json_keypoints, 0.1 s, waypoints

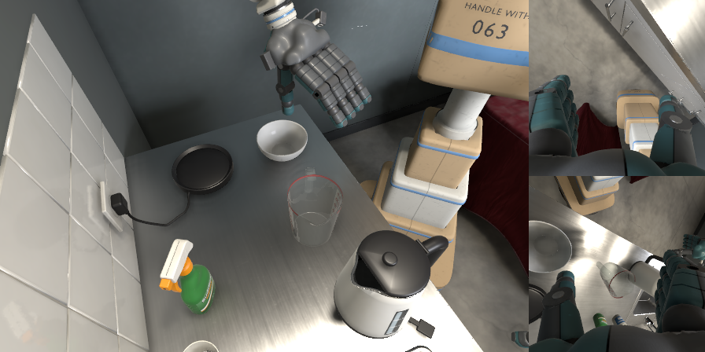R 420 -357 271, 12 46 -88, 29 83 47, 156, tips 0 -96 181, 43 93 184, 14 93 184, -14 93 184, -43 93 184. L 654 241 35, 0 0 -100, 0 -100 0, 156, tips 0 97 180, 43 -93 183, 14 -93 183, -14 -93 183, -43 -93 183. Camera 958 -206 719, -55 -30 -78, -41 91 -7
{"right": {"points": [405.0, -412.1, 377.1, 393.6, -430.6, 229.8, 445.5, -284.0, 313.0], "thumb": [0.0, -95.9, 180.6], "index": [42.7, 92.9, 183.7], "middle": [14.2, 92.9, 183.7], "ring": [-14.2, 92.9, 183.7], "little": [-42.7, 92.9, 183.7]}, "left": {"points": [654.2, 241.0, 154.5, 654.0, 153.1, 34.4, 653.9, 329.5, 34.7], "thumb": [0.0, 96.6, 180.2], "index": [42.7, -93.4, 183.4], "middle": [14.2, -93.4, 183.4], "ring": [-14.2, -93.4, 183.4], "little": [-42.7, -93.4, 183.4]}}

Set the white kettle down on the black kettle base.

{"right": {"points": [408.9, -423.9, 349.4, 404.0, -397.2, 203.0, 477.5, -293.9, 325.7], "thumb": [0.0, -95.8, 180.6], "index": [42.7, 92.8, 183.7], "middle": [14.2, 92.8, 183.7], "ring": [-14.2, 92.8, 183.7], "little": [-42.7, 92.8, 183.7]}, "left": {"points": [654.5, 241.3, 154.7, 654.4, 153.2, 34.6, 654.3, 329.6, 34.8]}}
